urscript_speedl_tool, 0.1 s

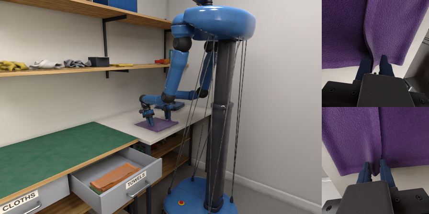R 68 545 1678, 8 99 -7, -77 11 63, 22. L -74 548 1504, 28 93 -24, 72 -37 -59, 22. Base. Camera 1383, 0 25 97, 100 -1 0

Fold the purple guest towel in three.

speedl(in_tool([0.000, 0.072, -0.003, 0.00, 0.00, 0.00]), a=5) # right
rq_move(196) # right
speedl(in_tool([0.001, -0.063, -0.025, 0.24, 0.00, 0.00]), a=5) # left
rq_move(195) # left
set_base([0.000, 0.000, 0.00])
